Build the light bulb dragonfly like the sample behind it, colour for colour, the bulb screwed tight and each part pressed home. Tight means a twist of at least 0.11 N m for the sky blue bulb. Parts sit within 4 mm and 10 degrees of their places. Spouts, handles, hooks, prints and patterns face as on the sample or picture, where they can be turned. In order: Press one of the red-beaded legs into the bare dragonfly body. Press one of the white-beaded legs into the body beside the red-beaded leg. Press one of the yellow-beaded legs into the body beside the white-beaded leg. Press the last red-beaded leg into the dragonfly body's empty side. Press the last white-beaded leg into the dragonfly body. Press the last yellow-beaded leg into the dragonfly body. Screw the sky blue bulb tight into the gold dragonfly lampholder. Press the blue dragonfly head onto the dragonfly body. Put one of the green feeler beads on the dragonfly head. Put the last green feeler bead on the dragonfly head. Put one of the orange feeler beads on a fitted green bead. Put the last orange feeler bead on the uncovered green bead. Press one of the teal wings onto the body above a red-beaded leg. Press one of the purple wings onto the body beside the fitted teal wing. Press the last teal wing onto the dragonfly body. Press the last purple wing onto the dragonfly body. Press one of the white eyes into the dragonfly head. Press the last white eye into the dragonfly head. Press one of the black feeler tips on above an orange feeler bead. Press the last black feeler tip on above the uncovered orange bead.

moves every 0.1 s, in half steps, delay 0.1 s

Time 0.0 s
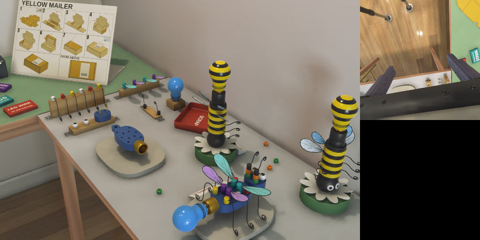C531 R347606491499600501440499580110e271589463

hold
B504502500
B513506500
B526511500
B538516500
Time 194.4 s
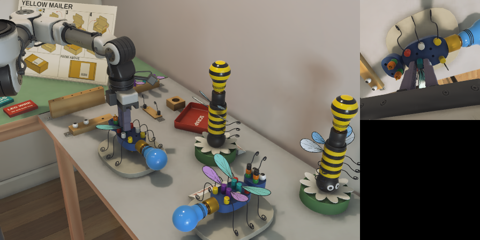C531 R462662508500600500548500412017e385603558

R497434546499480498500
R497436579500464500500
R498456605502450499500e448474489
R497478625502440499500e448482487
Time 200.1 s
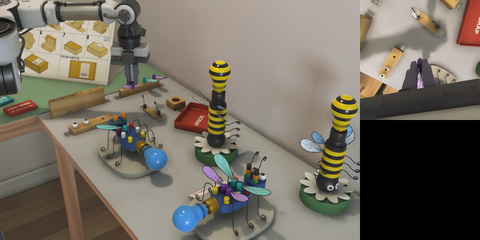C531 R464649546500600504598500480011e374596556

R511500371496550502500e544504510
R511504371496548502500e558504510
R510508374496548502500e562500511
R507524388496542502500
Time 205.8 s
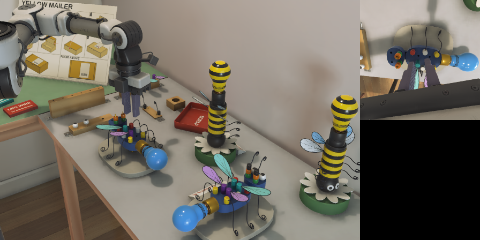C531 R467652517501600501587500450021e386599558

R500498628502458499500e447496491
R499500631504456498500e460498494
R500502632504456500500e471496496
R500502632504456500500e485496496
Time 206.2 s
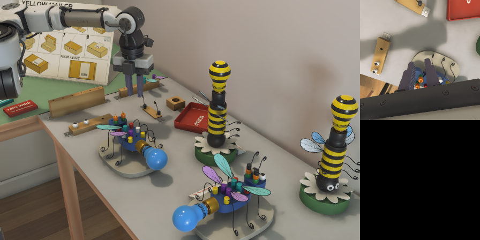C531 R467651544501600503598500480021e377598556

R502504632504456500500e495500498
R502500632504456500500e505498502
R499500631504456500500e515496504
R499504631504456500500e524498504
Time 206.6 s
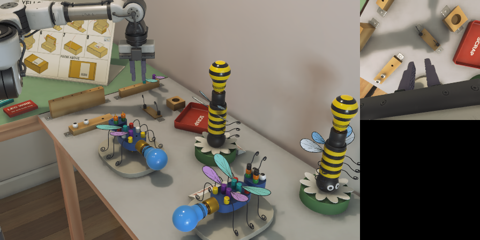C531 R467651572499600505599500512021e377598556

R502508632504456500500e534500506
R502516632503456501500e545504507
R500536628504458503500e554514508
R501564616504462503500e558530506
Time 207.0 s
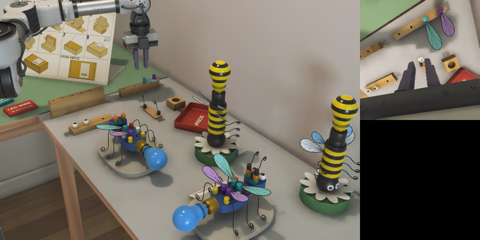C531 R467655599497600506591501542021e386600558

R504578602505466502500
R502572570504476500500
R503548539503486501500
R502524514
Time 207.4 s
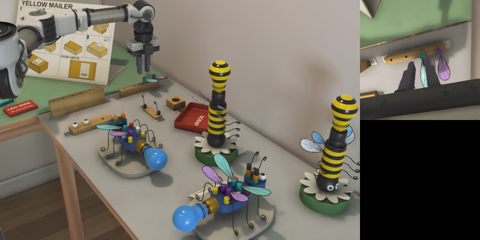C531 R467667615495600506581501558021e396606558

hold
R502502499502500499500
hold
hold
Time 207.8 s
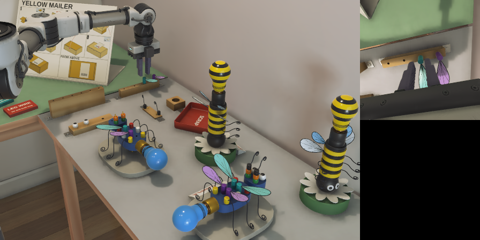C531 R468668615495600507581500559021e396607558

R503506501500502500500
R503512501500504500500
R503518501
R501518502
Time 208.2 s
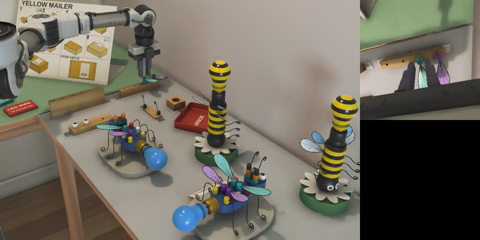C531 R468671615495600507582500557021e397608558

R498516501
R498512501
R500508500
hold
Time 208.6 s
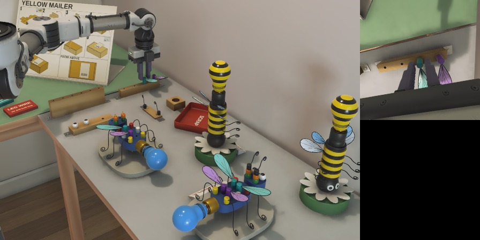C531 R468673616495600507582500557021e397609558

hold
R500500500500500500479
hold
hold
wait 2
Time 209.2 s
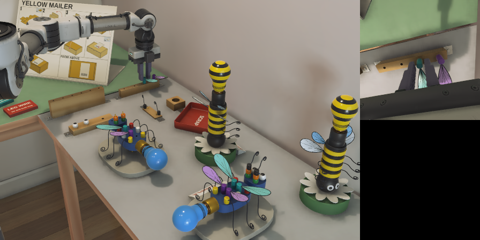C531 R468673616495600507582500557012e397609558

hold
hold
hold
R500490500
R501476497
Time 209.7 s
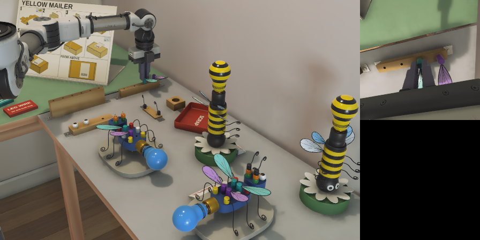C531 R468673616495600507582500557010e397609558

R501452484500494500500e487470501
R504430465499486498500e478458501
R501414436499472498500
R502412409497458499500
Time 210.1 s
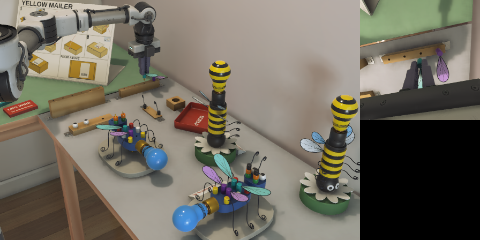C531 R468662611495600507578499563010e392602558

R499432385497448499500
R499452375496442500500
R497476371496438500500e463488495
R498492373495438498500e467494496
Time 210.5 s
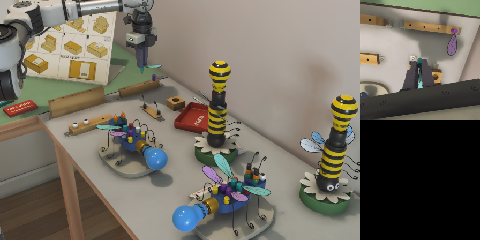C531 R468649587495600504549499587010e383597557

R498500373496438497500e471500496
R498502373496438497500e479504497
R498500373497438499500e486502498
R498500373499438498500e493498499
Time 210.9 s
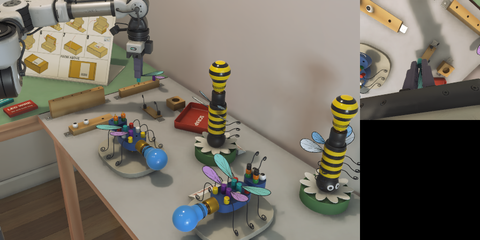C531 R467649560496600501507499600010e378597557

R498502373499438498500e500500500
R498500373499438498500e509492500
R498502373499438498500e519490502
R500506377499440498500e529490504
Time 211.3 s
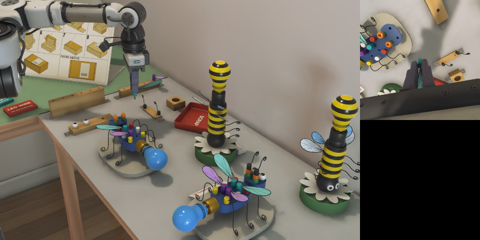C531 R466649534498600501463499593010e380595556

R499524390499446498500e536498505
R500544410499456498500e536510507
R502544442499470498500
R501532469499484498500
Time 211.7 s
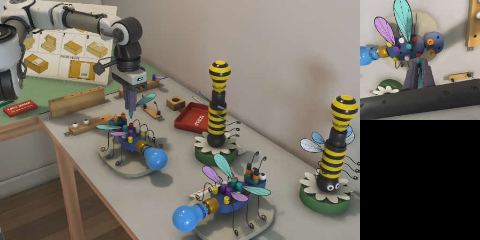C531 R465655513499600500433499574010e387596558

R499518487
hold
R500500500
hold
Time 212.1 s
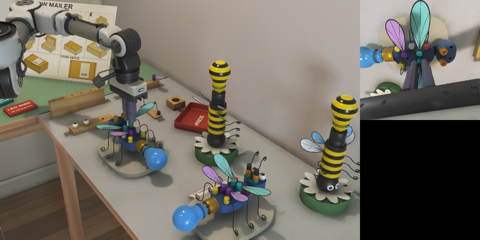C531 R465658511500600500430500571010e387597558

hold
R500502500500496500500
R503506501500494500500
R503510501
R500512500500498500500
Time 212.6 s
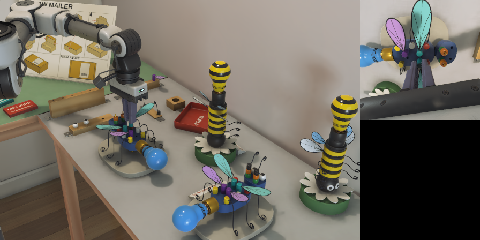C531 R466659511500600500428500570010e388597558

R500512500
R500512500
R500512500
R500512500
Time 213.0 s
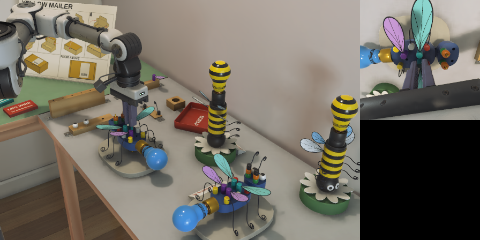C531 R465662511500600500428500569010e388599558

R500512500
R503512501
R503516501
R503520501
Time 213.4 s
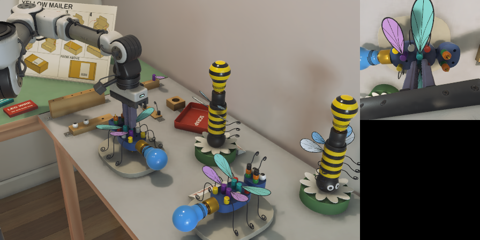C531 R465663510500600500428499569010e388599558

R503524501
R503530501
R503502501
hold
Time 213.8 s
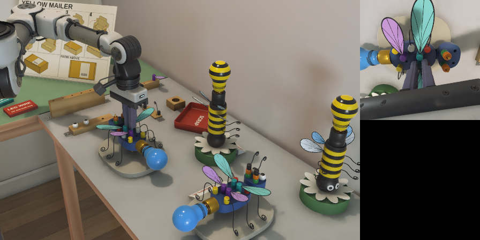C531 R465663510500600500428499569010e388600558

hold
hold
hold
hold
R501498502
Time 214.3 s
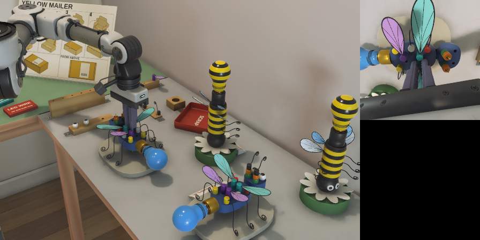C531 R466663511500600500428500569010e388600558

R501496502
R501498502
R500502500
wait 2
R501502502500500500510
R501502502500500500507
hold
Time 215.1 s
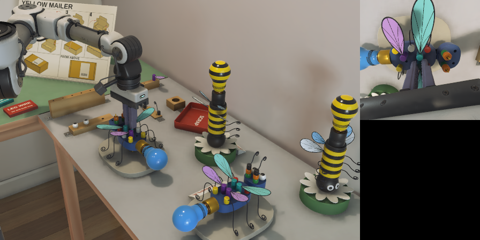C531 R466663511499600500428499569015e388600558

R500502500
R500498500
R500490500500502500500
R500476504500504500505
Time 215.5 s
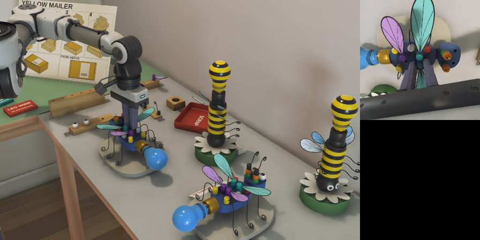C531 R466662511500600500428500569017e388600558

R502454523500512500500
R503442549500522500500
R507452581498536501500
R510474606498548501500e469496495
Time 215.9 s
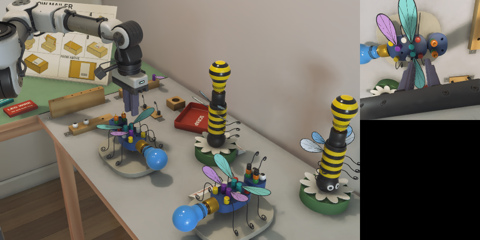C531 R467652520499600500440500580022e384596557

R510492621498556501500e476502496
R511500627499558503500e484506499
R512502629499560503500e498508501
R512502629501560502500e507504501
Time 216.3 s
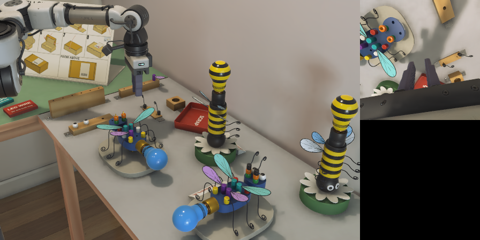C531 R469651546497600499476501597022e380598557

R512502629503560501500
R512502629503560501500
R512500629501562502500
R514502628503562501500e540496506
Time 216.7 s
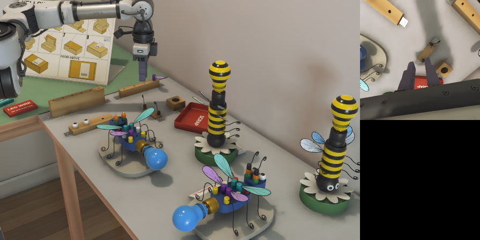C531 R472651573495600500520501598022e385599558

R514504630504560503500e546494503
R514506630505560502500e554496503
R514526630504560500500e563512503
R514542628504560500500e568516499
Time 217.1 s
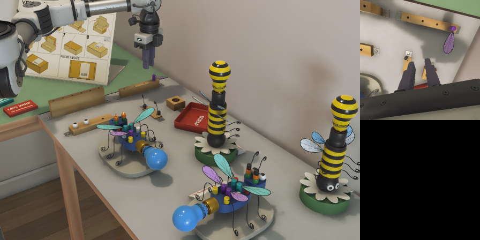C531 R475652600495600504559500581022e396599558

R511568614504554500500
R512578596504544500500
R510564564504528500500
R504540533504516500500
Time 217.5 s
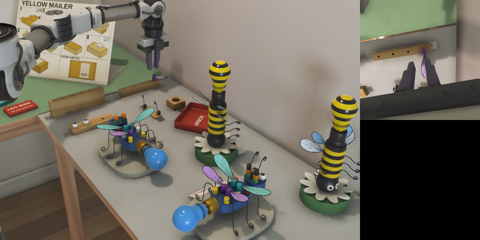C531 R477666620495600506581500559022e410606557

R502518514
hold
hold
hold
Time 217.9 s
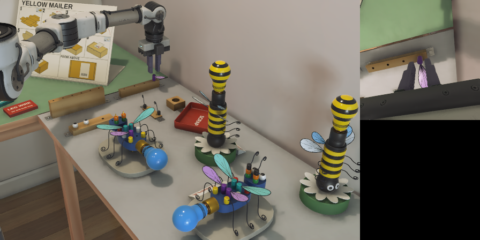C531 R477668622496600507583500556022e412607557

R502506499500498500500
R502512499
R502518499499498503500
R498520501
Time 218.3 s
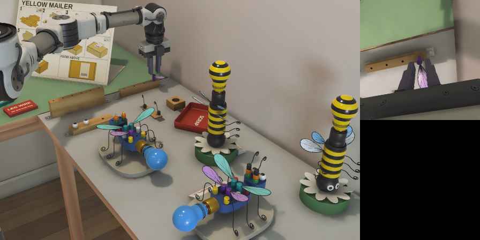C531 R477670622495600507582500557022e413608557

R498518501500498500500
R498512501
hold
hold
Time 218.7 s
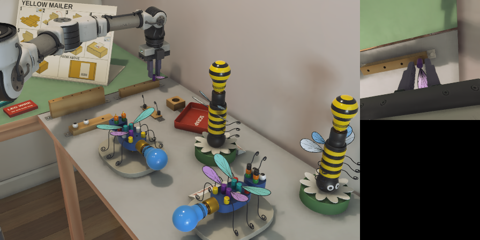C531 R477673622495600507582500558022e413610557

R500500500500500500479
hold
hold
hold
hold
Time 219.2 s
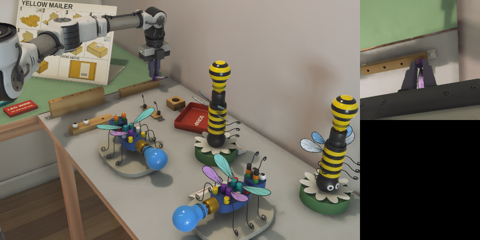C531 R477673622495600507582500558011e413610557

hold
hold
hold
R502492499e498488501
R501478497
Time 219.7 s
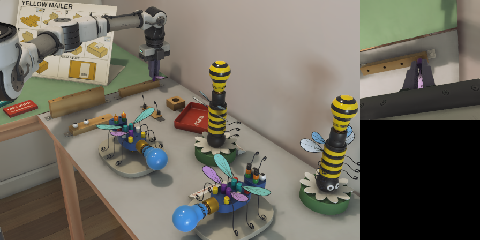C531 R477673622495600507582500558010e413609557

R502450486500496500500
R503424468500490500500
R501414436499480498500
R499412408497470499500
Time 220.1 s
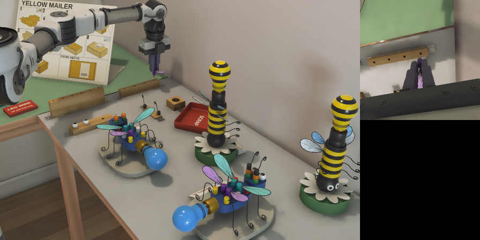C531 R477662617495600507579500562010e406602558

R495414385497462499500
R496422374496456500500
R494446370496454500500
R493470371496454500500e455482499
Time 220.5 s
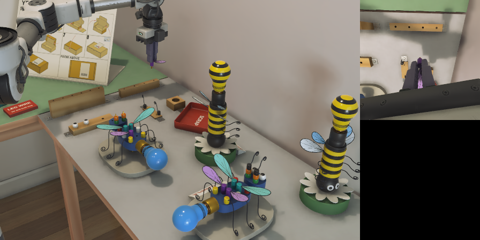C531 R476645593495600505558499581010e393595558

R494490373496454497500e460490499
R494496373496454497500e467496500
R492502374497454499500e475502498
R494500375497454499500e483496497
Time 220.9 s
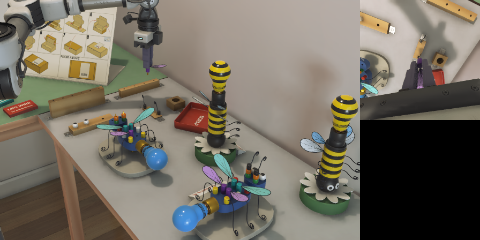C531 R474642566496600502529499596011e386592557

R494504373496454497500e490498498
R494498375496454497500e497494499
R494498375499454498500e506490499
R494504373499454498500e516490501
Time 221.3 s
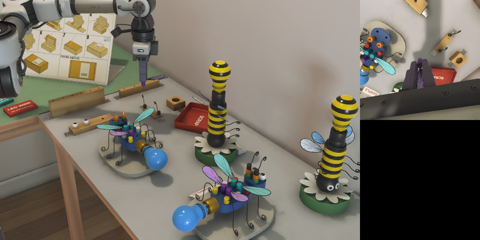C531 R472643540497600501496499600011e385591557

R494516375499454498500e525488502
R493532377499456498500
R495558390499462498500
R498568410499468498500
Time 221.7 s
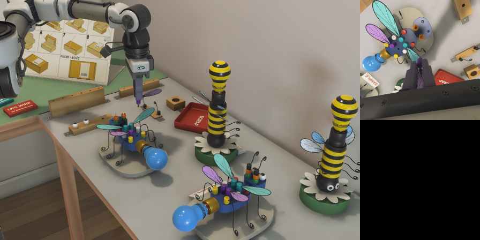C531 R470648515499600501465499594011e392590557

R499558441497478499500
R499534470497488499500
R499514489
hold
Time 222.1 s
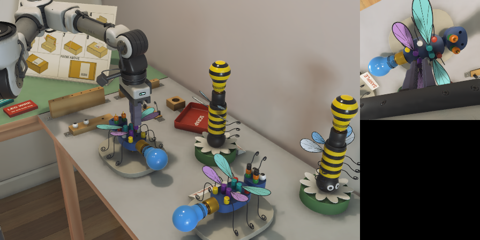C531 R470658504500600500453500588011e396594558

hold
R500500500
R500500500500498500500
R503502501502490499500
R503506501502482499500
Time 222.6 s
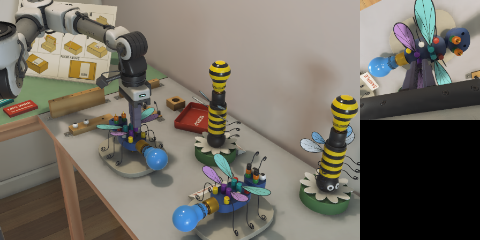C531 R470658504500600500452500587011e396594558

R503506501500484500500
R500506500
R500508500
R500510500
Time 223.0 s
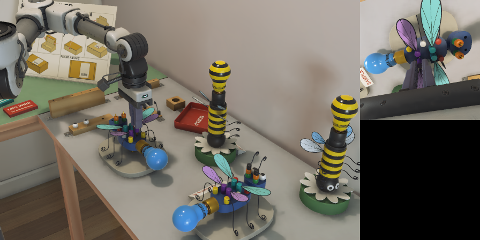C531 R470659504500600500444500583011e397595558

R500512500
R500512500e504498500
R500512500e504494498
R500512500e504500498
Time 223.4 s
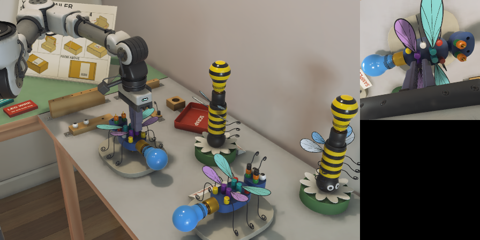C531 R470661504500600500444500583011e397594558

R500512500
R503512501
R503518501
R503522501
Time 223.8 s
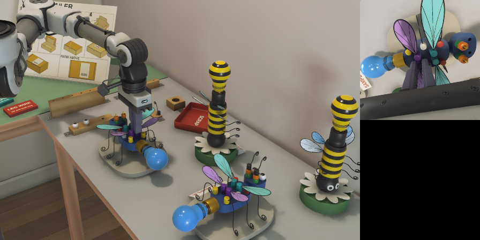C531 R470663504500600500444500583011e397595558

R503528501
R503502501
hold
hold
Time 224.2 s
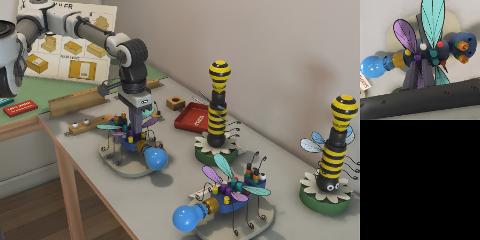C531 R470663504500600500444500583011e397596558

hold
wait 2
R501498502
hold
R501500502
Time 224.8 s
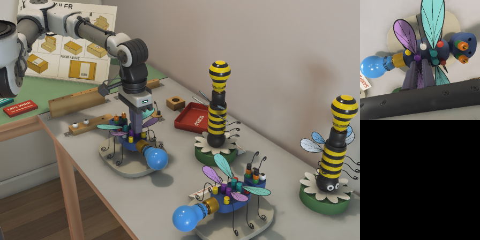C531 R470663504500600500444500583011e397596558

R501502502
R503504501
hold
hold
R500500500500500500500
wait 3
R500500500500500500510
R500500500500500500507
hold
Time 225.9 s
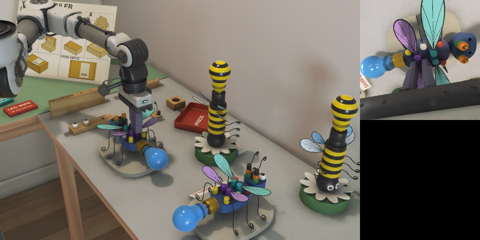C531 R470663504500600500444500583011e397596558

hold
hold
hold
R500498500
